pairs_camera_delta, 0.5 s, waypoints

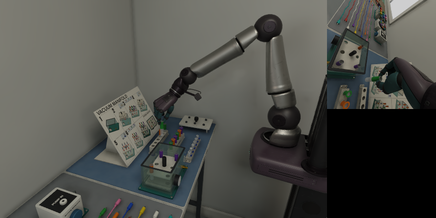R -9 57 974, -19 79 59, -76 26 -60, 3, tips 16 33 124, 16 59 125, 7 45 63, -10 41 57, -22 41 52. Base. Camera 643, -1 -92 -39

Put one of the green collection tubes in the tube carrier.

position x=-20 y=+75 z=-86 rotation rx=-0.5 ry=-11.1 rz=-3.8 grip=-3 thumb thumb_x=+1 thumb_y=+9 thumb_z=-3 index index_x=+1 index_y=-10 index_z=-3 middle middle_x=+0 middle_y=+0 middle_z=+0 ring ring_x=-1 ring_y=+1 ring_z=-1 little little_x=+0 little_y=+1 little_z=-1 | base forward=+0 left=+0 turn_left=+0.0
